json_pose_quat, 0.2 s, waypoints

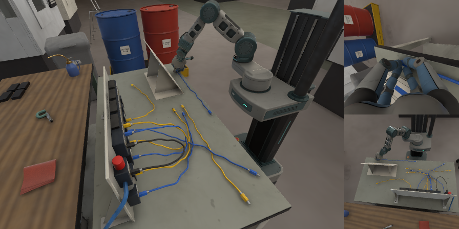R 331 -573 29, 0 -63 -78, 70 55 -44, 9, tips 0 -10 159, 19 0 162, 0 18 162, -10 0 160. Base. Camera 693 653 632, -18 -74 -65, -96 28 -6
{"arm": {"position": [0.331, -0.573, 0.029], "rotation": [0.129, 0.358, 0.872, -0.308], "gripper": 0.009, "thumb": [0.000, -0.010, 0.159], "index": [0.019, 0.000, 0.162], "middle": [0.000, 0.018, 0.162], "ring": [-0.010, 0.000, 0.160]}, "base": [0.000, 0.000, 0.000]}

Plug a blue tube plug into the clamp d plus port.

{"arm": {"position": [0.331, -0.574, 0.032], "rotation": [0.128, 0.359, 0.872, -0.308], "gripper": 0.000, "thumb": [0.000, -0.001, 0.155], "index": [0.002, 0.000, 0.154], "middle": [0.000, 0.000, 0.153], "ring": [0.002, 0.000, 0.154]}}
